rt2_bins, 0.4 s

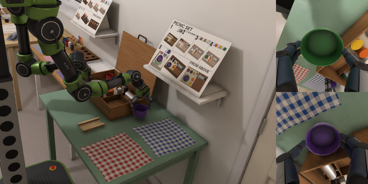R 644 -195 89, 0 0 -100, -94 34 0, 84, tips 0 -49 145, 12 52 146, -12 52 147. L 360 29 170, 0 0 -100, 81 58 0, 104, tips 0 61 146, 12 -60 147, -12 -61 147. Base. Camera -219 -1369 1027, 50 71 -49, 84 -53 9

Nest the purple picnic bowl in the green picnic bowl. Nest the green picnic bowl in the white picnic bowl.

0 93 130 156 128 129 128 115 128 128 128 128 128 128 128 128 128 168 178 129 128 128 137 75 128 128 128 128 128 128 128 128 128 128 128 128
